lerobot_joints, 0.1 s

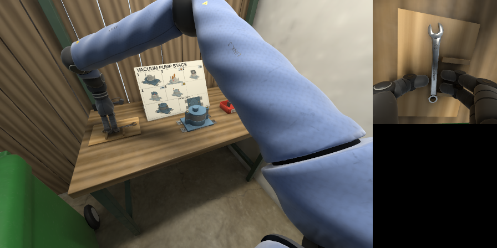R joints 117 -6 -116 82 -66 36 -13, 734 237 14, -9 -1 -100, -98 -20 9, 23, tips 0 -24 159, 15 21 161, -15 21 161. Torso joints 497. Base. Head -13 39. Camera 140 -20 474, 76 -17 -63, -22 -98 0
{"j1.pos": 117.5, "j2.pos": -6.1, "j3.pos": -115.7, "j4.pos": 81.9, "j5.pos": -65.9, "j6.pos": 35.8, "j7.pos": -13.3, "grip.pos": 15, "thumb_x.pos": 0.0, "thumb_y.pos": -24.4, "thumb_z.pos": 158.6, "index_x.pos": 15.2, "index_y.pos": 21.5, "index_z.pos": 160.6, "middle_x.pos": -15.2, "middle_y.pos": 21.5, "middle_z.pos": 160.6, "t1.pos": 497.4, "forward.pos": 0.0, "left.pos": 0.0, "turn_left.pos": 0.0, "pan.pos": -12.8, "tilt.pos": 39.0}

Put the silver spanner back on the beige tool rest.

{"j1.pos": 117.5, "j2.pos": -6.1, "j3.pos": -115.7, "j4.pos": 81.8, "j5.pos": -65.9, "j6.pos": 35.8, "j7.pos": -13.3, "grip.pos": 17, "thumb_x.pos": 0.0, "thumb_y.pos": -24.8, "thumb_z.pos": 159.1, "index_x.pos": 15.2, "index_y.pos": 23.7, "index_z.pos": 160.4, "middle_x.pos": -15.2, "middle_y.pos": 23.7, "middle_z.pos": 160.4, "t1.pos": 497.4, "forward.pos": 0.0, "left.pos": 0.1, "turn_left.pos": 0.0, "pan.pos": -12.7, "tilt.pos": 38.9}
